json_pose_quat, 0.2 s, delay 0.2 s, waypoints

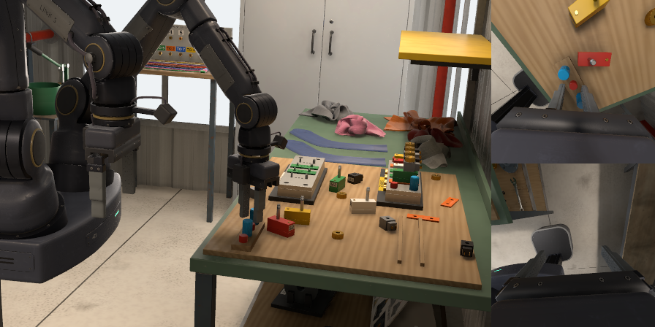R 296 -316 204, 0 0 -100, -8 -100 0, 110. L 472 61 59, 0 0 -100, 78 -62 0, 31. Base. Camera 626 -1330 562, -12 96 -27, 99 13 4
{"right": {"position": [0.296, -0.316, 0.204], "rotation": [0.002, -0.999, 0.042, -0.001], "gripper": 0.110}, "left": {"position": [0.472, 0.061, 0.059], "rotation": [0.002, -0.901, -0.434, -0.001], "gripper": 0.031}, "base": [0.000, 0.000, 0.000]}

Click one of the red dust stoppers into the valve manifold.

{"right": {"position": [0.296, -0.315, 0.205]}, "left": {"position": [0.474, 0.063, 0.049], "rotation": [0.001, -0.901, -0.433, 0.000]}}
